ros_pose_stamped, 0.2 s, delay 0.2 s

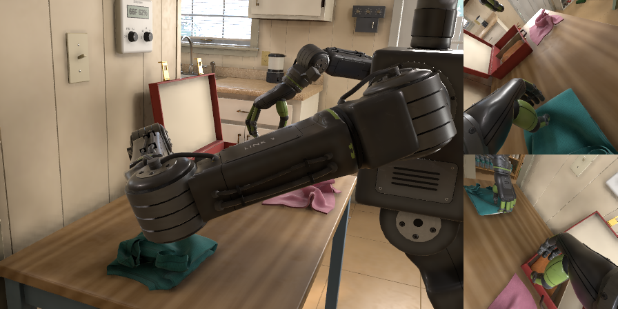R 369 -260 200, 0 0 -100, 91 42 0, 40, tips 15 20 124, 21 74 125, 4 74 125, -13 75 122, -27 76 109. L 458 34 47, -1 6 -100, 3 100 6, 31, tips 15 -26 124, 21 -71 125, 4 -72 125, -13 -71 121, -27 -73 109. Base. Camera 41 814 461, 35 -89 -27, -92 -38 4
right_pose: {position: {x: 0.3693, y: -0.2599, z: 0.2002}, orientation: {x: 0.539, y: 0.842, z: 0.000, w: 0.000}}
right_gripper: {position: 0.0396}
right_thumb: {thumb_x: 0.0147, thumb_y: 0.0197, thumb_z: 0.1243}
right_index: {index_x: 0.0209, index_y: 0.0744, index_z: 0.1255}
right_middle: {middle_x: 0.0042, middle_y: 0.0743, middle_z: 0.1252}
right_ring: {ring_x: -0.0126, ring_y: 0.0748, ring_z: 0.1216}
right_little: {little_x: -0.0274, little_y: 0.0765, little_z: 0.1091}
left_pose: {position: {x: 0.4576, y: 0.0340, z: 0.0469}, orientation: {x: -0.015, y: -0.999, z: -0.032, w: 0.005}}
left_gripper: {position: 0.0305}
left_thumb: {thumb_x: 0.0153, thumb_y: -0.0256, thumb_z: 0.1239}
left_index: {index_x: 0.0210, index_y: -0.0707, index_z: 0.1252}
left_middle: {middle_x: 0.0041, middle_y: -0.0717, middle_z: 0.1252}
left_ring: {ring_x: -0.0126, ring_y: -0.0710, ring_z: 0.1213}
left_little: {little_x: -0.0274, little_y: -0.0731, little_z: 0.1093}
base: {forward: 0.0000, left: 0.0000, turn_left: 0.000}

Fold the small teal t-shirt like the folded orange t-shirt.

right_pose: {position: {x: 0.3693, y: -0.2600, z: 0.2002}, orientation: {x: 0.539, y: 0.842, z: 0.000, w: 0.000}}
right_thumb: {thumb_x: 0.0148, thumb_y: 0.0202, thumb_z: 0.1243}
right_index: {index_x: 0.0208, index_y: 0.0737, index_z: 0.1254}
right_middle: {middle_x: 0.0042, middle_y: 0.0737, middle_z: 0.1252}
right_ring: {ring_x: -0.0125, ring_y: 0.0743, ring_z: 0.1215}
right_little: {little_x: -0.0274, little_y: 0.0763, little_z: 0.1090}
left_pose: {position: {x: 0.4570, y: 0.0337, z: 0.0422}, orientation: {x: -0.015, y: -0.999, z: -0.031, w: 0.004}}
left_gripper: {position: 0.0318}
left_thumb: {thumb_x: 0.0153, thumb_y: -0.0236, thumb_z: 0.1248}
left_index: {index_x: 0.0210, index_y: -0.0704, index_z: 0.1261}
left_middle: {middle_x: 0.0042, middle_y: -0.0701, middle_z: 0.1247}
left_little: {little_x: -0.0274, little_y: -0.0733, little_z: 0.1093}
